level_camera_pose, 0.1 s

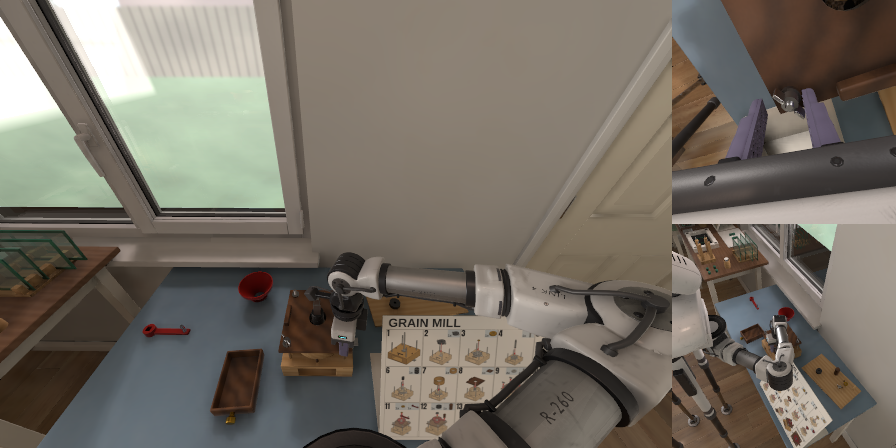R 23 567 283, 0 100 -8, 18 8 98, 36. Base. Camera 724, 0 60 80, 100 0 0
R506642321500600492518508598036 B500500500

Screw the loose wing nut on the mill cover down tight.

R506642322500600499518501598036
